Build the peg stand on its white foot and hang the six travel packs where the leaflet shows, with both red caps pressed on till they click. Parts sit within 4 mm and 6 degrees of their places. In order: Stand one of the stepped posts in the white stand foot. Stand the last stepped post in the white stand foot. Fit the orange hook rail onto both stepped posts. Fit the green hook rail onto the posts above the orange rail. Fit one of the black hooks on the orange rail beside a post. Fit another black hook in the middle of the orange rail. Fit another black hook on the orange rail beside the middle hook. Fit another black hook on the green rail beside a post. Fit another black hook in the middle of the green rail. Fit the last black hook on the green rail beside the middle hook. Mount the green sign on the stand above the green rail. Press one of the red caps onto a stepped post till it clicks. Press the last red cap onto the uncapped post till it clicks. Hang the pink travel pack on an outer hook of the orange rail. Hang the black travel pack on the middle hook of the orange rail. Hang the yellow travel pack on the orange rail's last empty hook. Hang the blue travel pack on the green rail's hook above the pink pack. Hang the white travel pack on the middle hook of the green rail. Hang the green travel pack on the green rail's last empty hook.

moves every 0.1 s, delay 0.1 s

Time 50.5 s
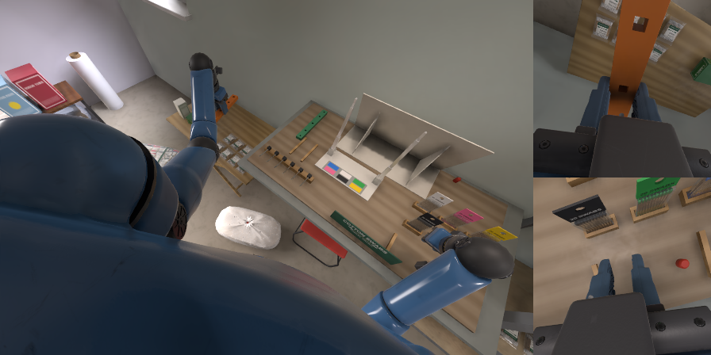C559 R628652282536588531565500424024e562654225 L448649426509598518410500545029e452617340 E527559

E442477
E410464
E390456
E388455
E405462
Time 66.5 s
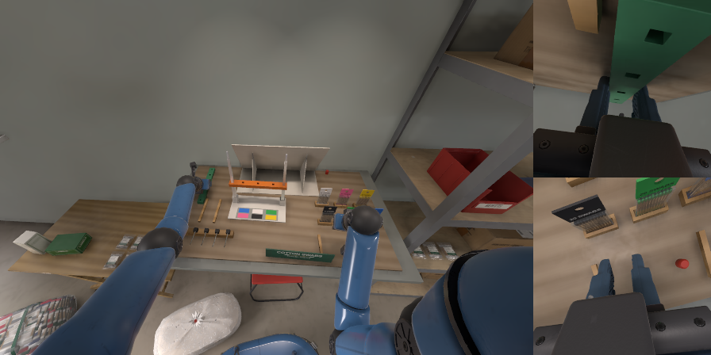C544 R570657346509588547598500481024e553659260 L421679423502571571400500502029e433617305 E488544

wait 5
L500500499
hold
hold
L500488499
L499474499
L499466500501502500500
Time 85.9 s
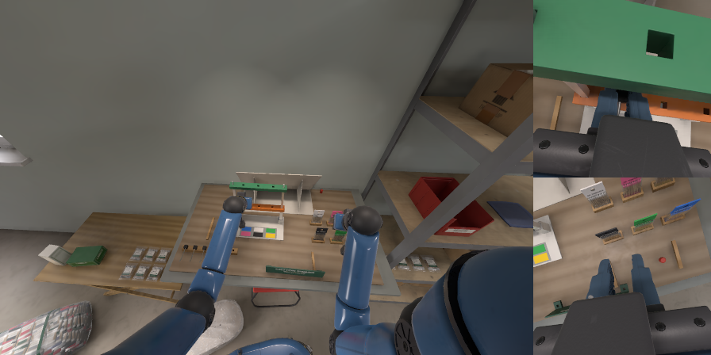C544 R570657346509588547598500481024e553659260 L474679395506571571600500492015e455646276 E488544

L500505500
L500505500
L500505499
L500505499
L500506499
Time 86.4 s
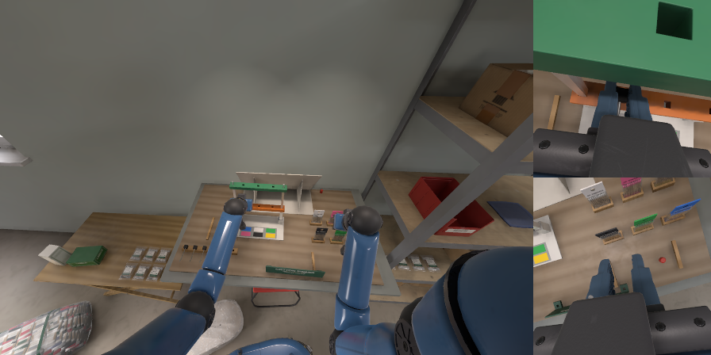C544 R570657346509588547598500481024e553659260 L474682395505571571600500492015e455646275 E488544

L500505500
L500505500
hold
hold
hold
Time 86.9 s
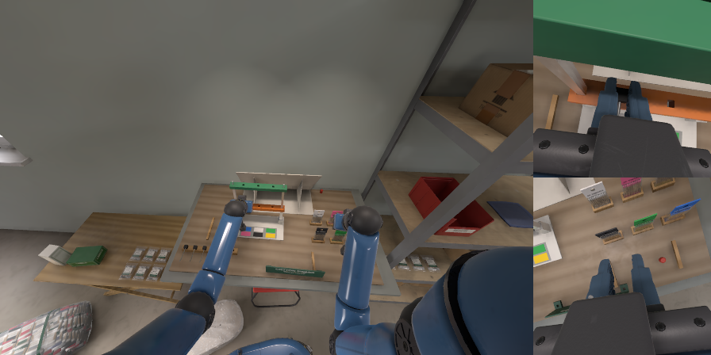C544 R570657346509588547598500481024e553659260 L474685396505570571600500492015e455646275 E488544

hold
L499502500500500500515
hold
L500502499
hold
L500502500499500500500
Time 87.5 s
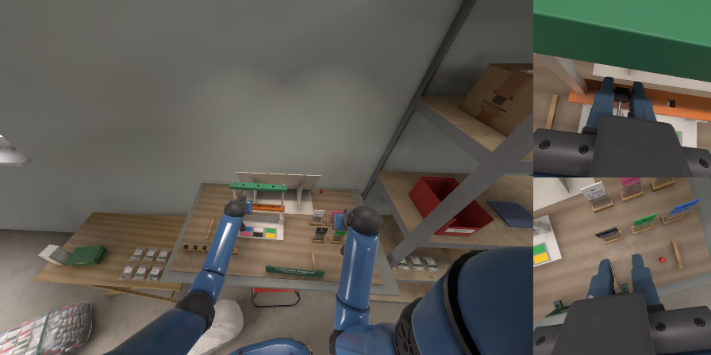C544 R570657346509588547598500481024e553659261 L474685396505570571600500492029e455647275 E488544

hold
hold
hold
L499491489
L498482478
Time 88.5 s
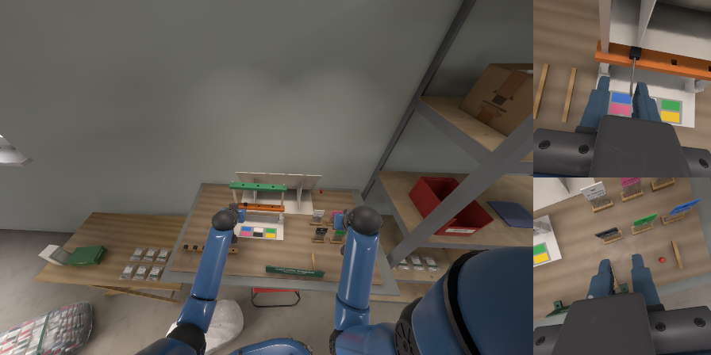C544 R570657346509588547598500481024e553659261 L467677375506571570600500492030e452654260 E488544

L473523457493501498500
L477530460496500499500
L481533461500498501503
L483534462504497502500
L484531464505498502500
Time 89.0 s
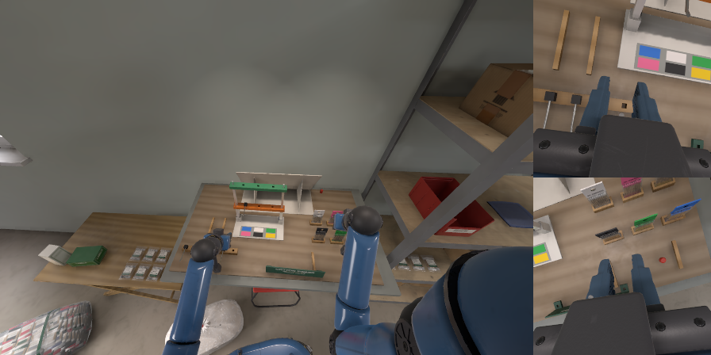C544 R570657346509588547598500481024e553659260 L455691352506575566600498493030e447659237 E488544

L486525469504499501500
L489518477503499501500
L494510489
L498503497
hold
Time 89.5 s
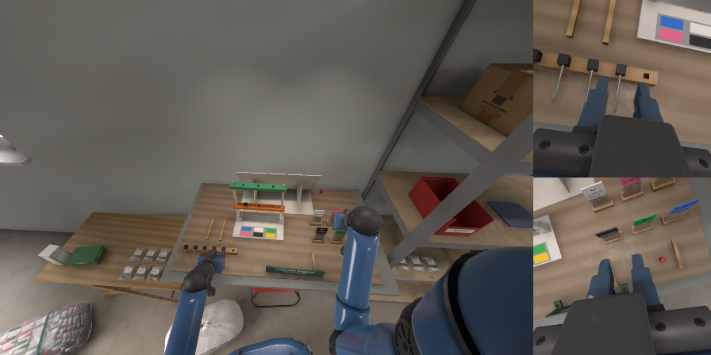C544 R570657346509588547598500481024e553659261 L449702340503571570600500495033e446659219 E488544

hold
L500509510
L501519519
L501523523
L501523522
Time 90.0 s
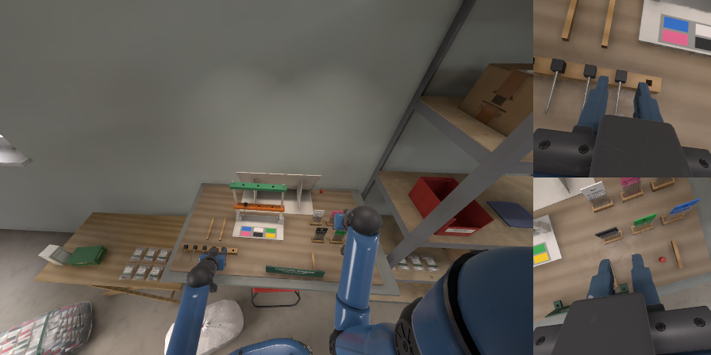C544 R570657347509588547598500481024e553659261 L449707346503571570600500495033e446659223 E488544

L501518517
L501512512
hold
L500501501
hold
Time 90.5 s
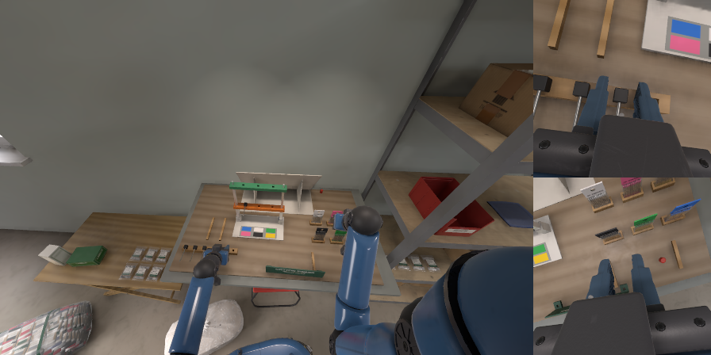C544 R570657346509588547598500481024e553659260 L450714352503571570600500495033e446659232 E488544

L500500500500500500467
hold
hold
hold
hold
hold
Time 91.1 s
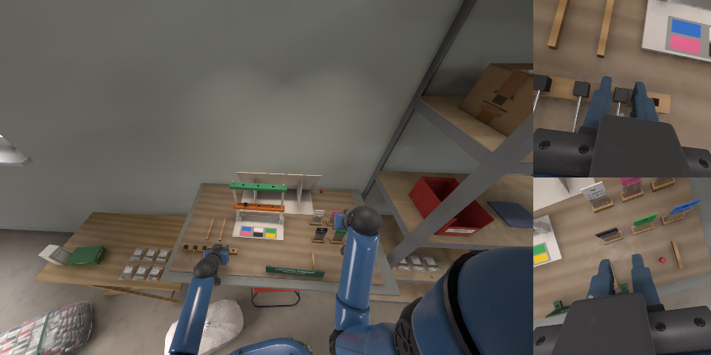C544 R570657346509588547598500481024e553659260 L450714352503571570600500495019e446659232 E488544

hold
hold
L500487500
L500475500
L502469501501500500500
L506468504502499501500
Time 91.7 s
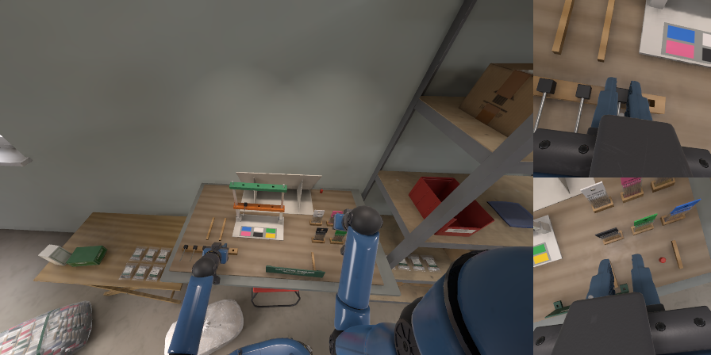C544 R570657346509588547598500481024e553659260 L450709352503571570600500495015e446659231 E488544

L515467510505497502500
L525468517508496503500
L532469522509496503500
L536470523507496503500
L538473523502499501500
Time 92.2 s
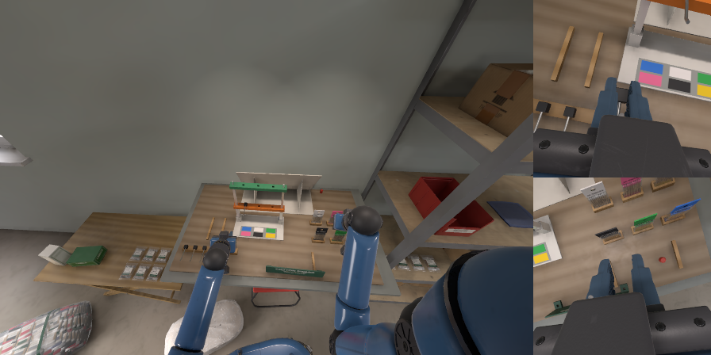C544 R570657346509588547598500481024e553659260 L460692359496563577600505501015e447659235 E488544

L540477523497503498500
L540480525494506496500
L538482527492507496500
L532483533493505497500
L525484539495503498500
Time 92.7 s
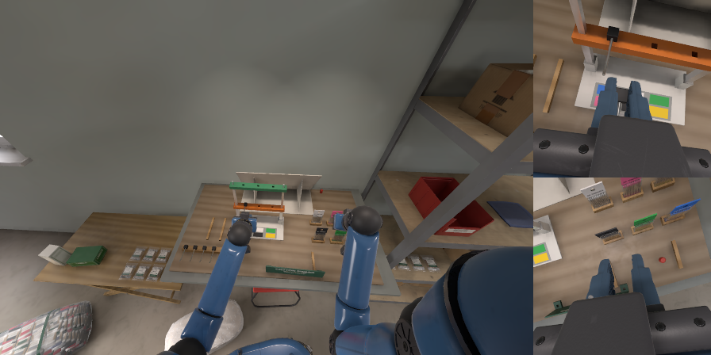C544 R570657346509588547598500481024e553659260 L481679373502567574600502496015e455655255 E488544

L519487542
L513492539499501500500
L507503526
L503513513
L500511504
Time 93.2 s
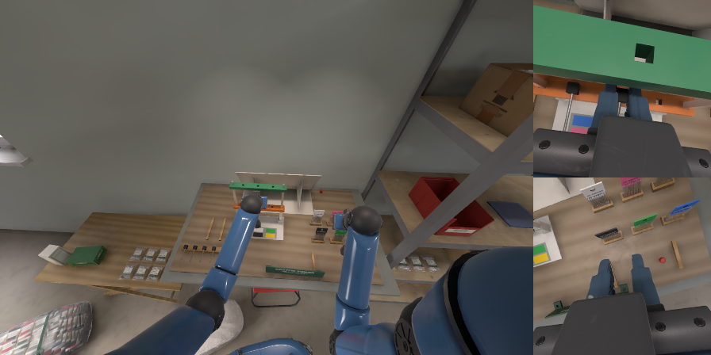C544 R570657346509588547598500481024e553659260 L490675393505571570600500492015e462644276 E488544

L499503500
hold
hold
hold
L500503500
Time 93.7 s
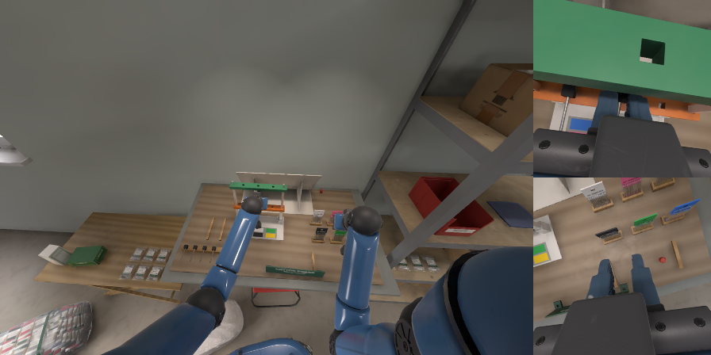C544 R570657346509588547598500481024e553659260 L491678394505571571600500492015e462644277 E488544

L500505500
L500505499
L500505499
L500505499
L499505500
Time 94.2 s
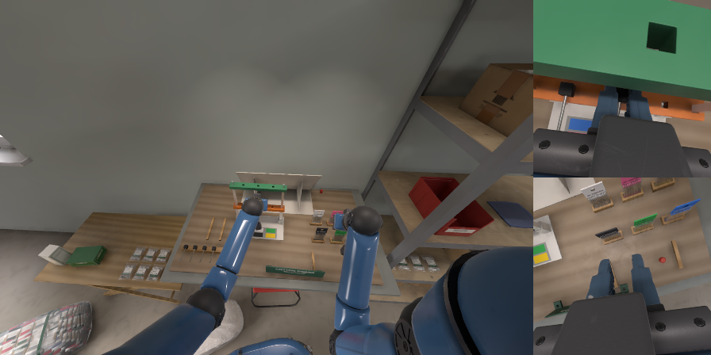C544 R570657346509588547598500481024e553659260 L491680394505571571600500492015e462644277 E488544

L499506500
L500505500
L500505499
L500505499
L500505499
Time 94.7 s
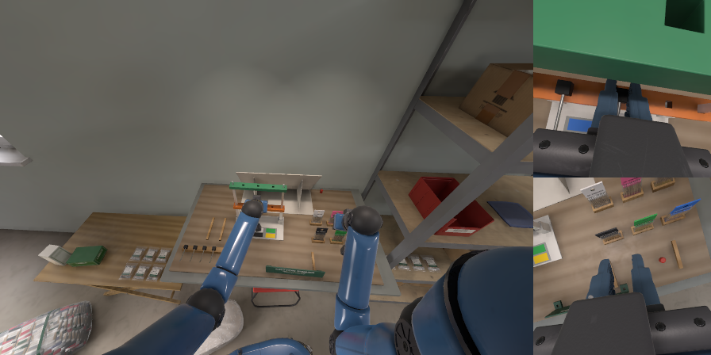C544 R570657346509588547598500481024e553659260 L490683394505571571600500492015e462644277 E488544

L500505499
hold
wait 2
L500502500500500500515
hold
hold
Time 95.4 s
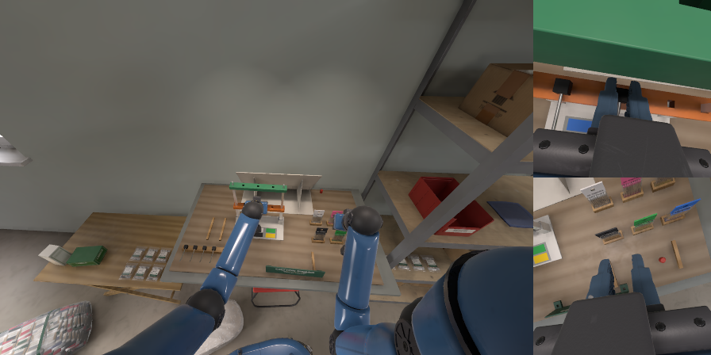C544 R570657346509588547598500481024e553659260 L490685394505570571600500492015e462645277 E488544

hold
hold
hold
hold
hold
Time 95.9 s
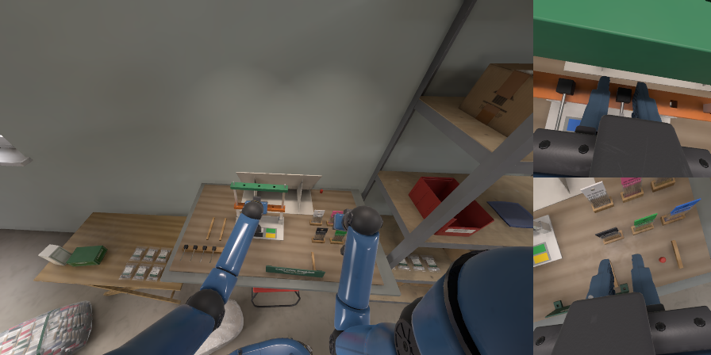C544 R570657346509588547598500481024e553659260 L490685394505570571600500492030e462645277 E488544

L500493491
L499484481
L495478473501500499500
L491480467503501498500
L484489463505503496500
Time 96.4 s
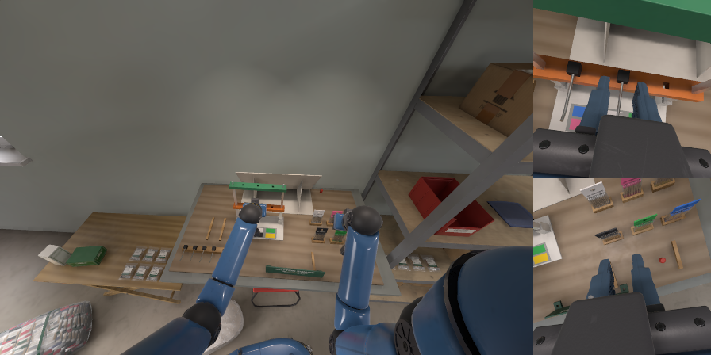C544 R570657346509588547598500481024e553659260 L489678385506570572600499492030e460649270 E488544

L476499462505504494500
L469509465501504495500
L464516470497503496500
L463519473497501498500
L463519473498499500503
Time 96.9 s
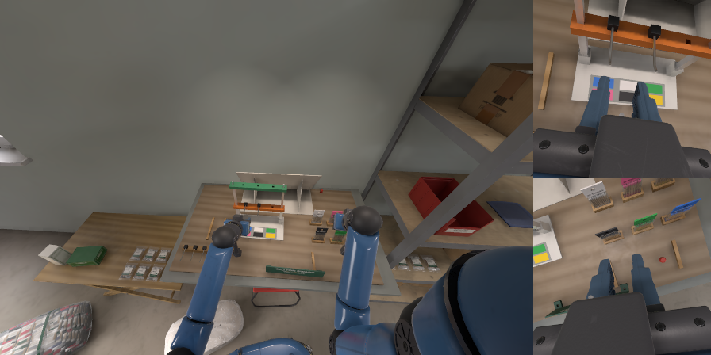C544 R570657346509588547598500481024e553659261 L474681366516567572599491486030e450657248 E488544

L463518473501497502500
L462519473503496503500
L462521473501496504500
L462521474499497504500
L463522476497497504500
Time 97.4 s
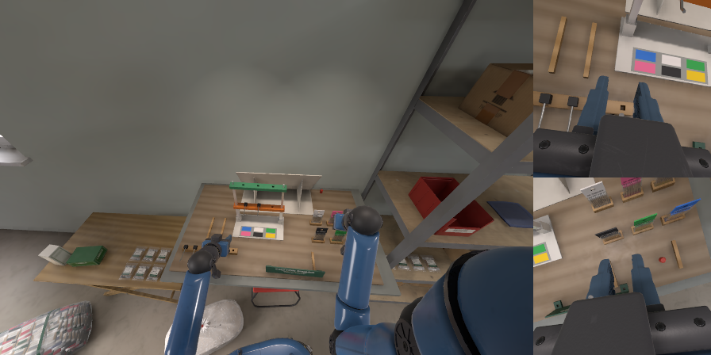C544 R570657346509588547598500481024e553659261 L453692351510567573600496491033e446659230 E488544

L465522478497498503500
L471518481497498503500
L479512486
L489506493
L496502498
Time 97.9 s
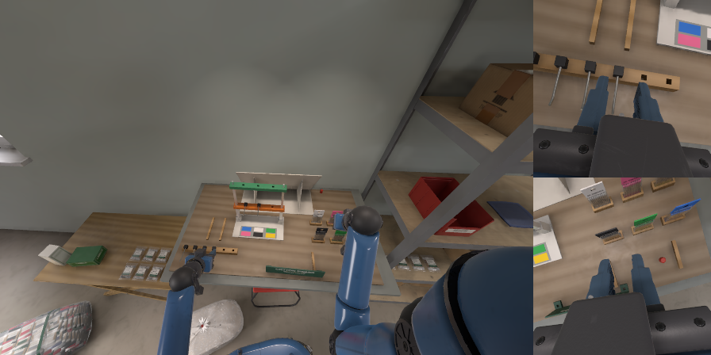C544 R570657346509588547598500481024e553659260 L438702341504571571600500494033e447659220 E488544

hold
hold
L501510509
L501519519
L501522523
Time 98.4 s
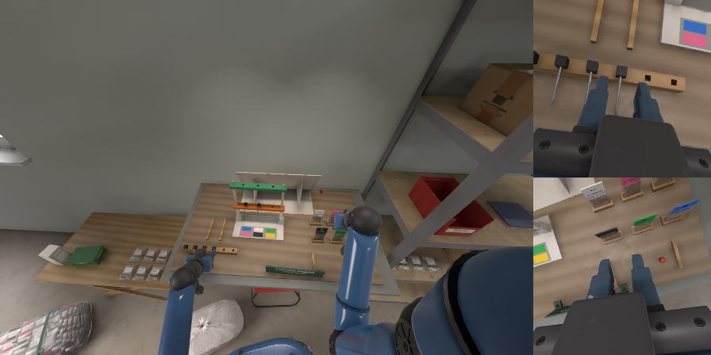C544 R570657346509588547598500481024e553659261 L438705344504571571600500494033e447659222 E488544

L501522522
L501518518
L501511512
L501505505
hold
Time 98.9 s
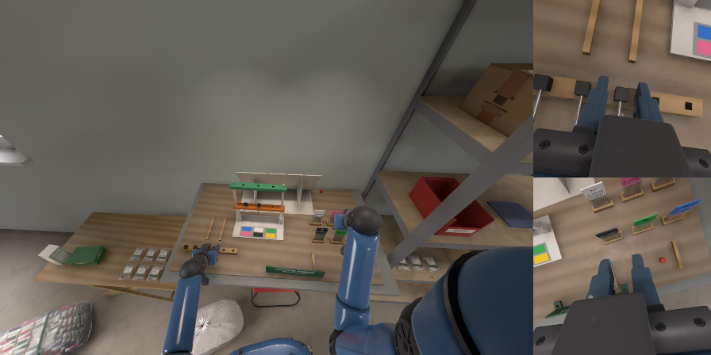C544 R570657346509588547598500481024e553659260 L438714353504571571600500494033e446659233 E488544

L500500499
L500500499499500501467
L500500500
L500499501500500500500
L500500500
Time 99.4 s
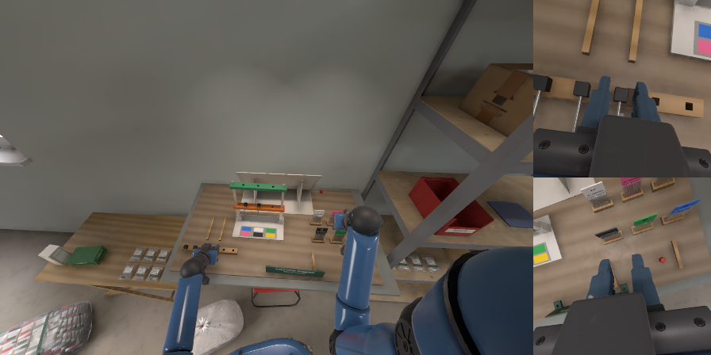C544 R570657346509588547598500481024e553659260 L438714353504571570600501494021e446659233 E488544

hold
hold
hold
hold
L500488500
L500475500
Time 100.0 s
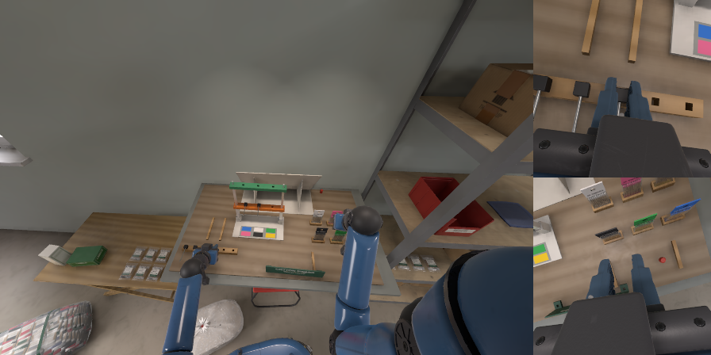C544 R570657346509588547598500481024e553659260 L438714353504571570600500494015e446659233 E488544

L502469500
L506467500
L516467501
L527467502498501500500
L534468506495501500500
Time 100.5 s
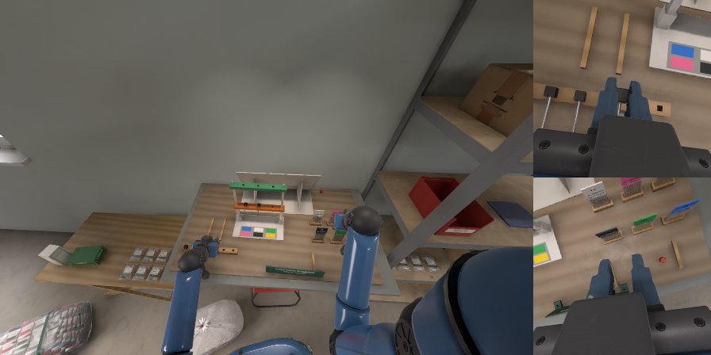C544 R570657346509588547598500481024e553659260 L443697353504572570600500494015e446659232 E488544

L537470511492501500500
L538472517490501501500
L538474522491501501500
L538475525499501499500
L539475526507502498500
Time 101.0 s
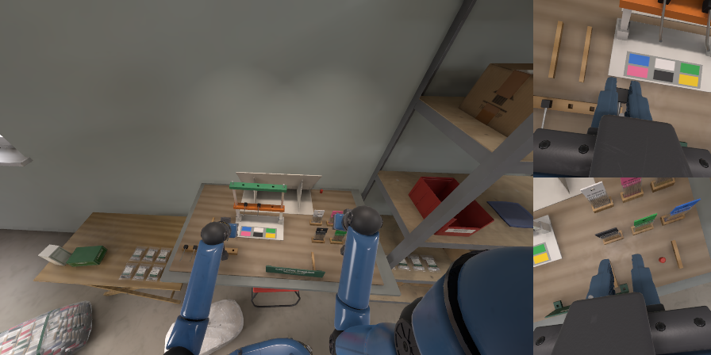C544 R570657346509588547598500481024e553659260 L464681362504580560600501493015e449657249 E488544

L541477527510503498500
L541481527509503498500
L541487528507502499500
L541493530504500499500
L542498531501499500500
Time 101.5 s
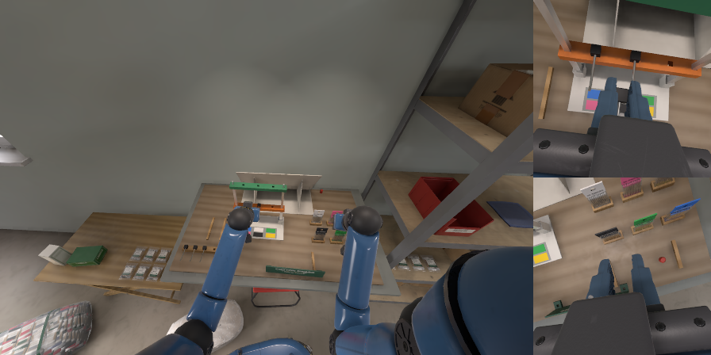C544 R570657347509588547598500481024e553659261 L486671378508571570599499489015e456653262 E488544

L541501530500498501500
L537504527
L531508522500499500500
L520514514500499500500
L509517506
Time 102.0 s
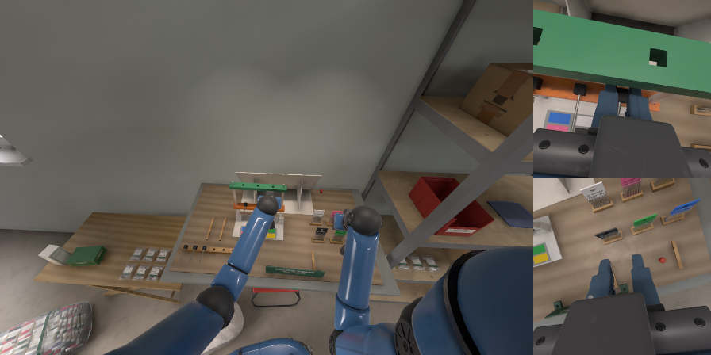C544 R570657346509588547598500481024e553659260 L506674392505571571600500492015e468642278 E488544

L503512502
L500504500
hold
hold
L500500500
L500503500
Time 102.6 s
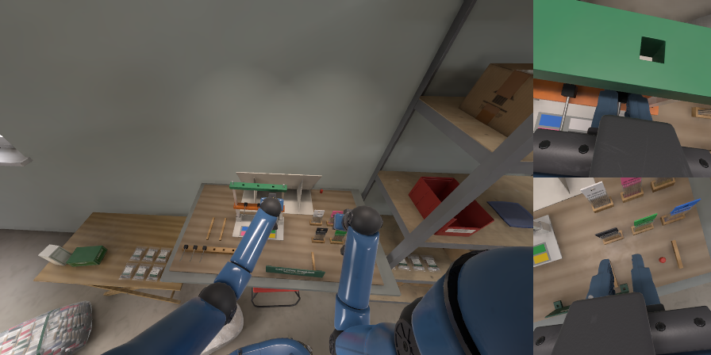C544 R570657346509588547598500481024e553659260 L507678393505571571600500493015e470641279 E488544

L500504500
L500505500
L500505500
L500505500
L500505499
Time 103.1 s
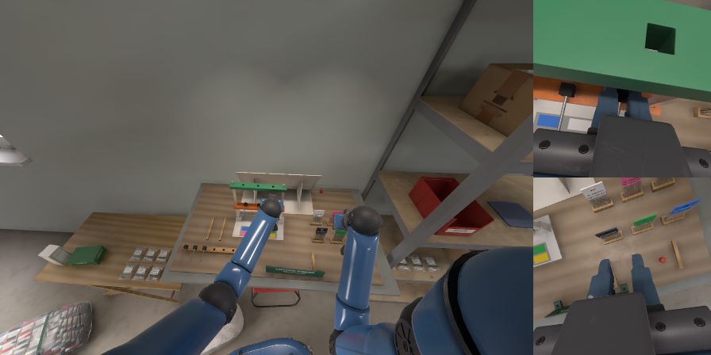C544 R570657346509588547598500481024e553659260 L507680393505571571600500493015e470641279 E488544

L500505499
L500505499
L499505499
L499505499
L500505500
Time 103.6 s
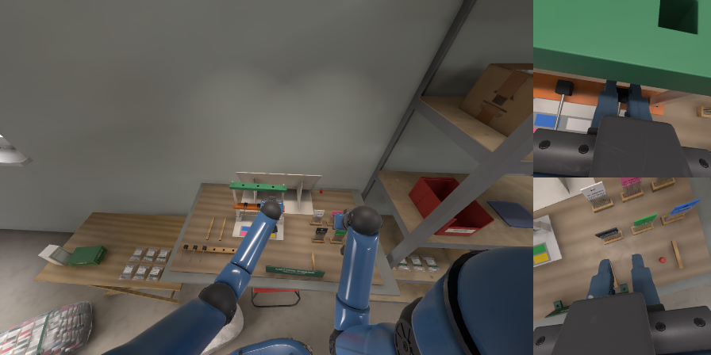C544 R570657346509588547598500481024e553659260 L507683393505571571600500493015e470641279 E488544

L500505500
hold
hold
L500500500
hold
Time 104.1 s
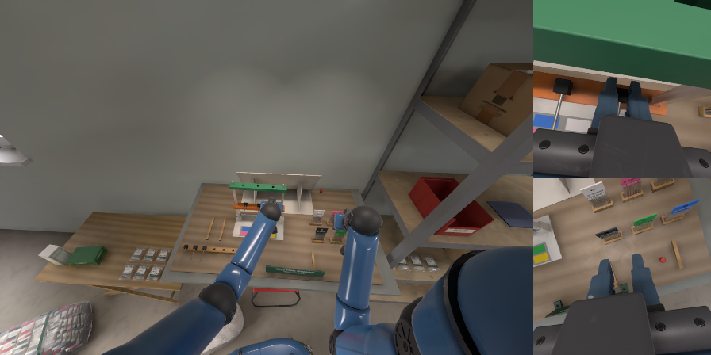C544 R570657347509588547598500481024e553659261 L507685393505570571600500493015e470641279 E488544

hold
hold
hold
L500500500500500500515
hold
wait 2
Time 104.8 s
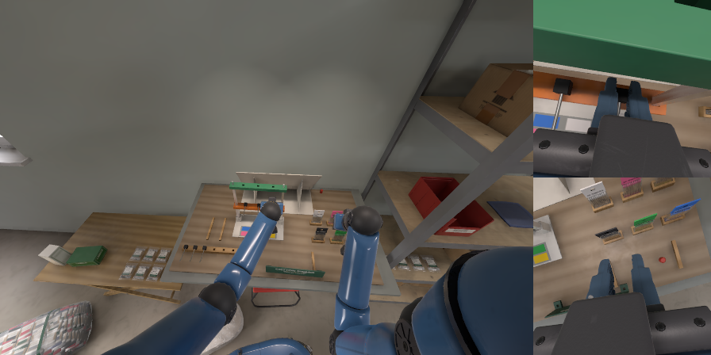C544 R570657346509588547598500481024e553659260 L507685393505571571600500493015e470641279 E488544

hold
hold
hold
hold
hold
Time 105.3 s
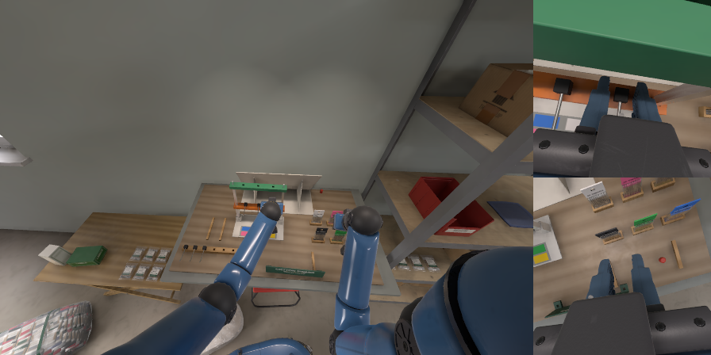C544 R570657346509588547598500481024e553659260 L507685393505571571600500493030e470641279 E488544

L499491490
L497482479
L489481473498500499500
L478483471497500499500
L465490472495501499500
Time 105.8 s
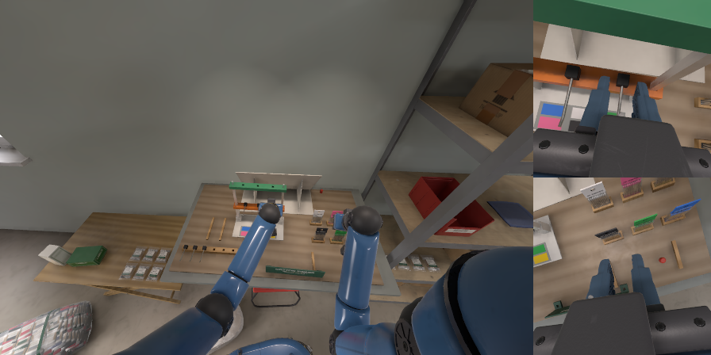C544 R570657346509588547598500481024e553659260 L505679386506571570600500493030e467645273 E488544

L456497473493501498500
L452502475493501498500
L452506476494500499500
L452510476496500500500
L453513476497499501500
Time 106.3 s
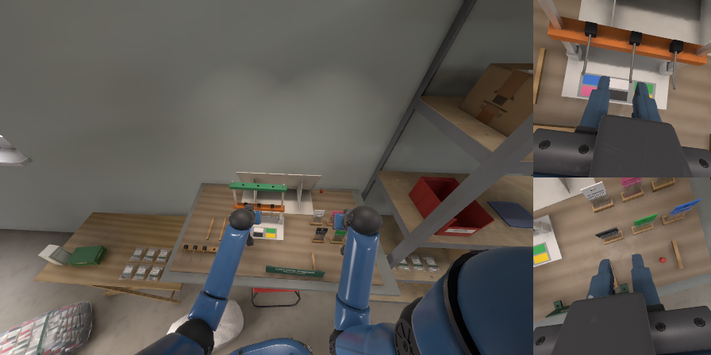C544 R570657346509588547598500481024e553659260 L483677371509578562600496491030e456653261 E488544

L453517476497498501500
L454519478498498501500
L455521479499498502500
L455521478499498503500
L456521478
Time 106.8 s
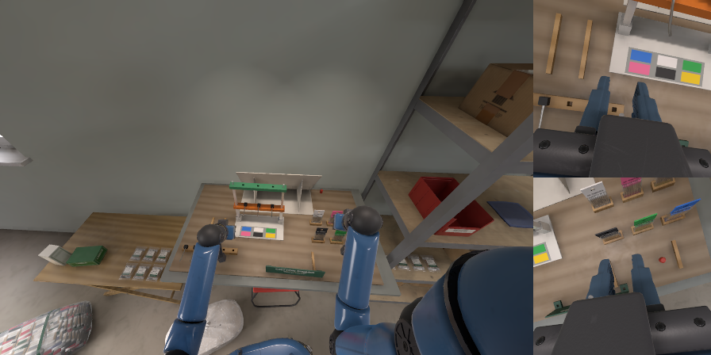C544 R570657346509588547598500481024e553659260 L457687358506581559600497494030e448658246 E488544

L456521478500499502503
L456519479
L459518480502500501500
L466516483
L475511488502500500500
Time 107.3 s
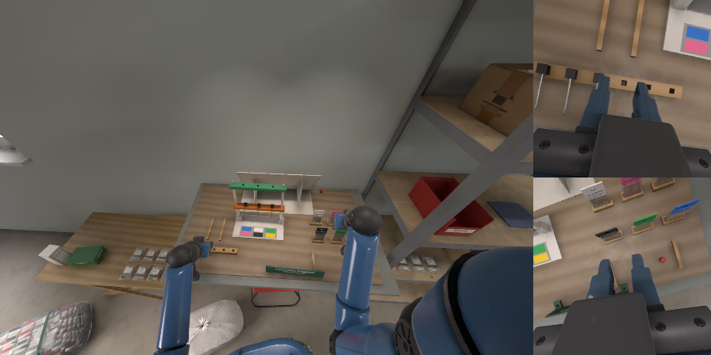C544 R570657346509588547598500481024e553659260 L434698346503580560600500495030e446659233 E488544

L487505494
hold
L500500500
L500500500
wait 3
L500511508
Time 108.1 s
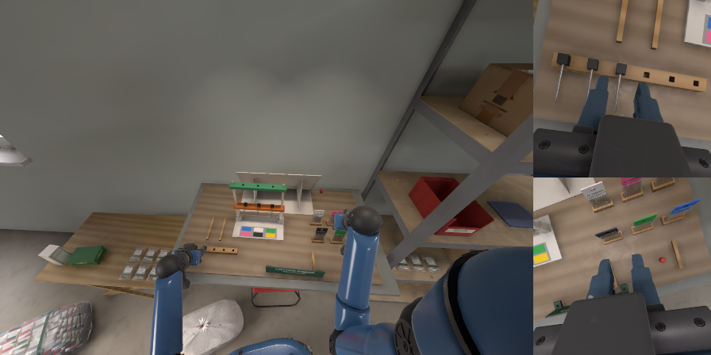C544 R570657346509588547598500481024e553659260 L427701343503579561600500495033e446659230 E488544

L501521517
L501525520
L501524519
L501519515
L501513510
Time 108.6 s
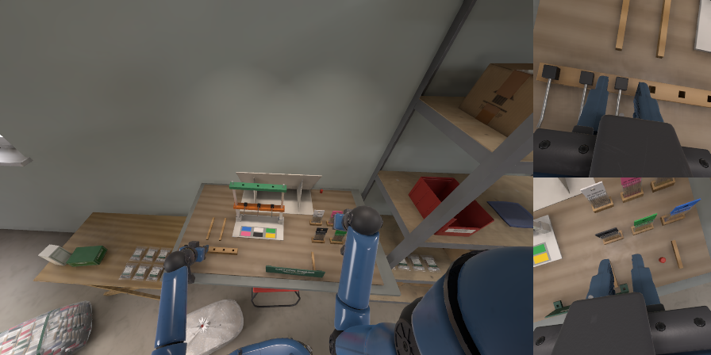C544 R570657346509588547598500481024e553659260 L427711351503579561600500495033e444659237 E488544

L501506505
L500501501
hold
L500500500500500500467
L500500500
hold
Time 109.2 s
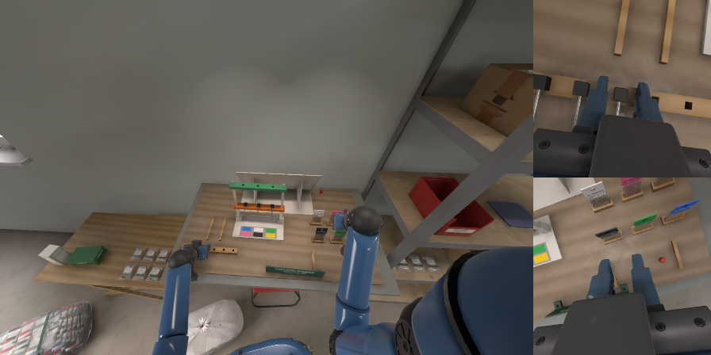C544 R570657346509588547598500481024e553659260 L427715354503579561600500495033e444659241 E488544

hold
hold
hold
hold
hold
L500487500
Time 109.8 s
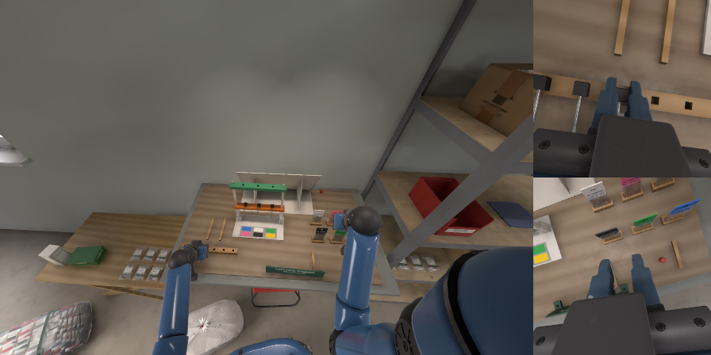C544 R570657346509588547598500481024e553659260 L427715354503579561600500495015e444659240 E488544

L500473500
L502466501501499500500
L505465504502498499500
L513462511502496497500
L521460518503494495500
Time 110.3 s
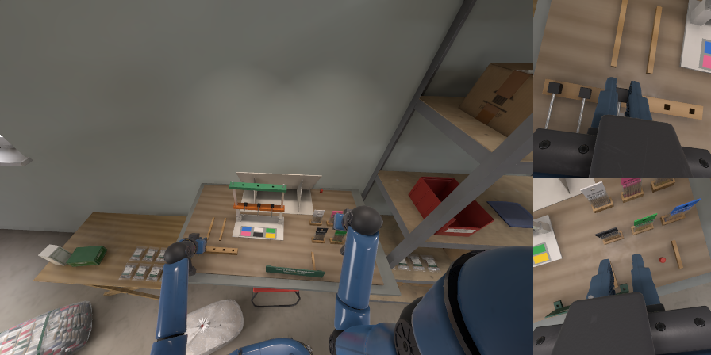C544 R570657346509588547598500481024e553659261 L429699355503578562600499497015e444659240 E488544

L525458523505492494500
L527458523505491494500
L527457523504493495500
L527458523503495496500
L528458523
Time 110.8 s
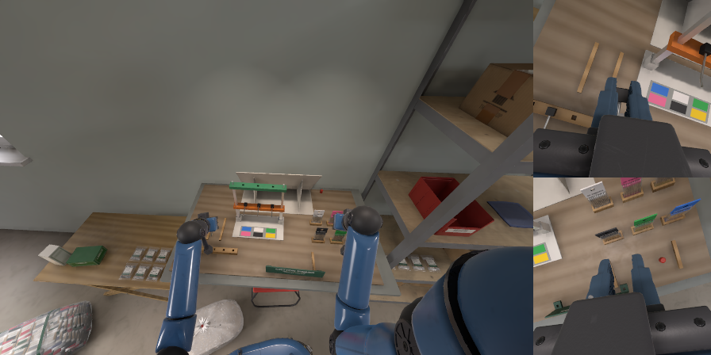C544 R570657346509588547598500481024e553659260 L443676367501573568599489511015e445657249 E488544

L528459523500500500500
L528459523498502501500
L529460522496505503500
L529460522495507504500
L528460522495507504500
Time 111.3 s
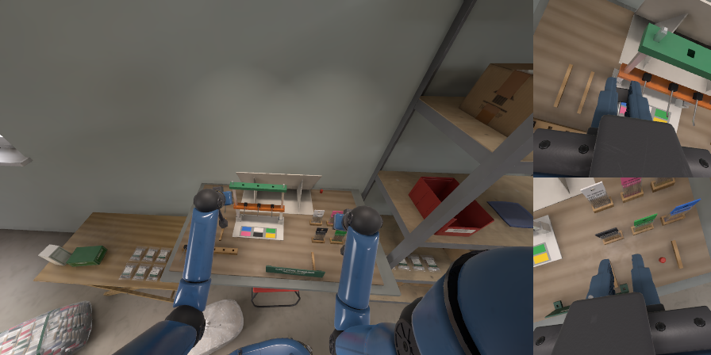C544 R570657346509588547598500481024e553659260 L458654380502575566599491508015e450650269 E488544

L528459522495508505500
L528462522495508505500
L524477523498507504500
L519494523501505502500
L510509515502503501500
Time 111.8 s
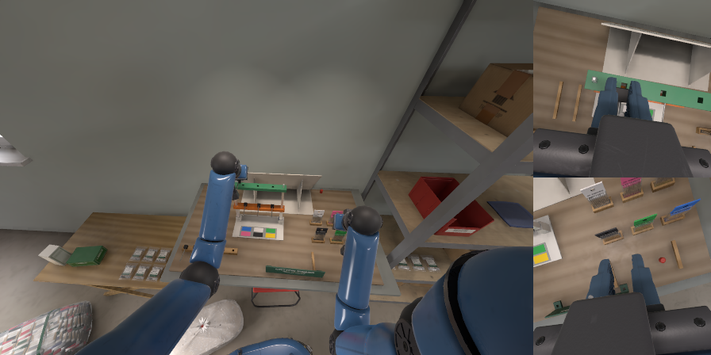C544 R570657346509588547598500481024e553659260 L472637393504580560600499495015e457635291 E488544

L503518505
L499515500
hold
hold
hold
